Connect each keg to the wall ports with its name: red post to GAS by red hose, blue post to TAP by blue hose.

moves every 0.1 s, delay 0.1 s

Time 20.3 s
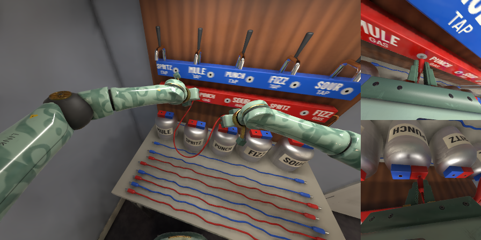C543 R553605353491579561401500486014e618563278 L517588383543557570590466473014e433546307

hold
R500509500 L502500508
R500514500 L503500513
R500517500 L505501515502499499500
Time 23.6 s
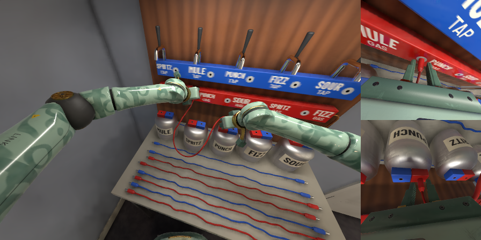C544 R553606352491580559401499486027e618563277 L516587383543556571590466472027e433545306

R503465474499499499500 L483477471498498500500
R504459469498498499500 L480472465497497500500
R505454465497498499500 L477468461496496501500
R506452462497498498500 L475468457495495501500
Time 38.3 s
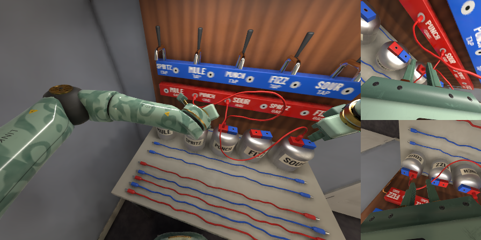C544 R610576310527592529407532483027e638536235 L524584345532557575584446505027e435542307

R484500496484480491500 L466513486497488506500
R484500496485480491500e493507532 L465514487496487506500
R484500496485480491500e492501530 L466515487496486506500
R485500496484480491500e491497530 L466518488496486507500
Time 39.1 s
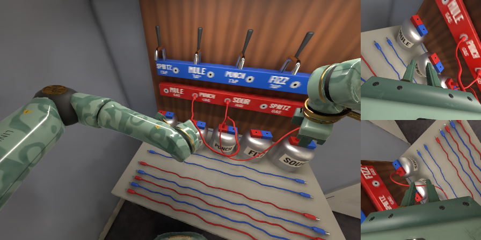C544 R596577308541591506445530422027e632538260 L496597335495566575583462540027e431542306

R496511492485481490500e491487516 L471524495497486507500
R508522490485481489500e497497506 L472525497496486506500
R520533488487482488500e504508495 L473526498496486506500
R531542485490486489500e509516484 L473526499496486506500
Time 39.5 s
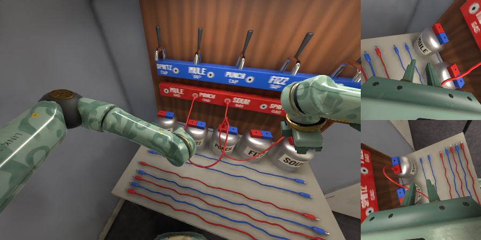C544 R597584304554584500473518405027e629534266 L484608333475568568577471557027e431544306

R537546484493489490500e512520476 L475527499497486507500
R539547485495491491500e513523471 L476527502497486507500
R539547485496491492500e510521471 L479526508497488507500
R540547485497491492500e508516472 L483524519496490508500
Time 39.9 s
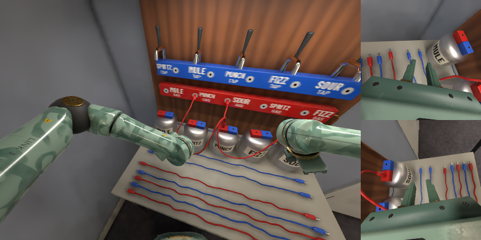C544 R612603298566575501491510401027e633541258 L473619334455568558566481573027e433549306

R539547487497492491493e506515478 L489523529496492509500
R538549492497492491500e502515488 L493524535497494509500
R533550499497492492500e498515501 L495527533497496509493
R525549510497493493500 L497529524497497507500
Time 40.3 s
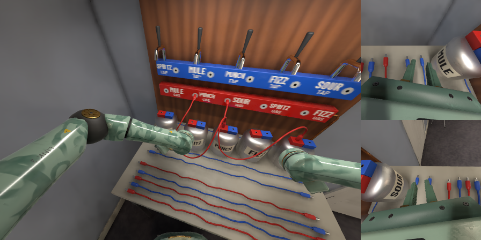C544 R628624294575566505503504400020e635548250 L468630346440564549559493581025e439557305

R516544518498494495500 L499528514498498505500
R509532519499496497500 L500522506
R504520514500497498500 L500515502500501501500
R501510507 L500507500
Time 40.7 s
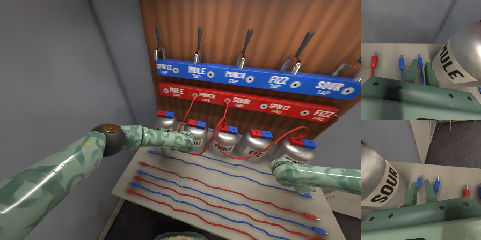C544 R635640300579561509511500401020e631556258 L468640351434561545556500583020e448567301

R500504503 L501504499
L501501500500500500500
R500500501 L500500500
hold
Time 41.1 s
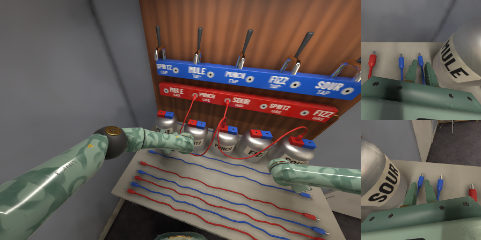C544 R635642301579561510512500401020e630558260 L468642352434560545557500582020e450569300

hold
hold
R499500500 L499499499
R498500501 L498499499 B500500498
R497499502500499500500 L496500499500499500500 B500500497
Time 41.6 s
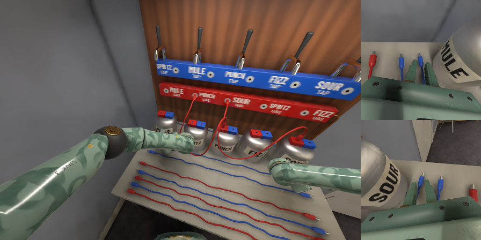C544 R635642301579561510512500401020e630558260 L468642351434560545557500582020e449569300

R497499504 L495500499 B500499496
R496499505500499500500 L494500498500499500500 B501499495
R495500506500499500500 L493499498500499500500 B501499493
R494500507500498500500 L491499498500498500500 B500499492
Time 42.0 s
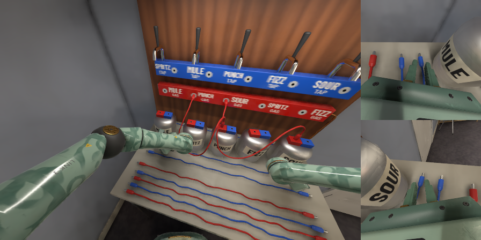C543 R634642303579561511513500401020e629558261 L466642351434560545556500583020e448569301

R493499508500498500500 L490500497500498500500 B500499491
R493499508500498500500 L489500496500498500500 B500499489
R492500510500498500500 L488500496500497500500 B501499488
R490500511500497500500 L487500496500497500500 B501499488
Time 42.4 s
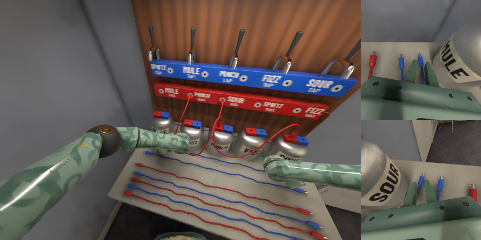C543 R631642306578561512516500401020e628559263 L462642350433561543554500584020e444568301

R489499512500497500500 L486500495500497500500 B501499487
R488499513501497500500 L484499494500497500500 B500498485
R488499513501497500500 L483499494500497500500 B500498484
R488500513500496500500 L482499494500496501500 B501498483
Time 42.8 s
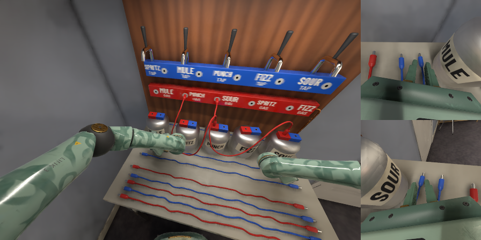C544 R626642311578561516520500402020e626560267 L456642348431561540550500586020e440568301

R486499514500496500500e492501513 L482500493500496501500 B501498482
R484499515500496500500 L481500493500496500500 B501498482
R484499515500496500500 L480500492500496500500 B501498481
R483500515500496500500 L479499491500496500500 B501498480
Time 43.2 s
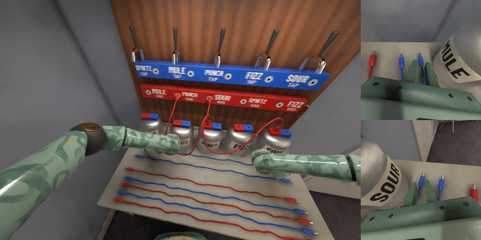C544 R621642317577561520525500403020e623561271 L449642345429560536546500589020e434567301

R483500516500496500500 L479500490500496500500 B501498479
R481499517500495500500 L478500490500495500500 B501498478
R480499517500495500500 L477500489500495500500 B501498477
R480499516500495500500 L477499488500495500500 B501497477
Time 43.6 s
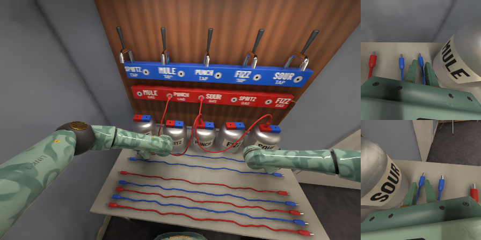C544 R613642324576561524531500405020e618563276 L440642341427560532540500592020e426566301

R479500516500495500500 L477499488500495500500 B501497476
R479500517501495500500 L477500488500495501500 B501497476
R478500517501495500500 L477500487500495500500 B501497476
R476499516500495500500 L476500486500494500500e484493497 B501497475
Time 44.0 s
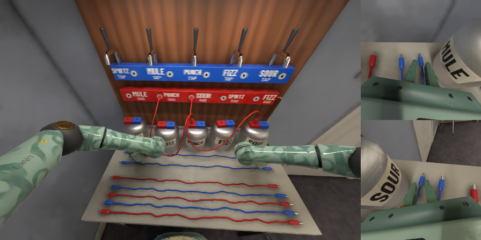C544 R605642331574561530537500407020e613565281 L430642336425560527534500594020e419564300

R476499516500495500500 L476500485499494500500 B501498475
R476499516500494500500 L476500484499494500500 B501498474
R475499516500494500500 L476500484500495500500 B501497474
R474499515500495500500 L477499484500495501500 B501497474
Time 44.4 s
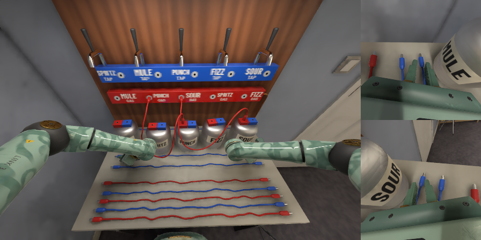C544 R595642338572560535544500410020e607567286 L420642330423561521526500596020e411562298

R475500515500495500500e482501512 L478499483500495501500 B501497474
R474500514500494500500e482501512 L477500483500494500500 B501497474
R473499514501494500500e482502510 L477500482500494500500 B501497474
R473499513501495500500e482503509 L478500482500494500500 B501497474
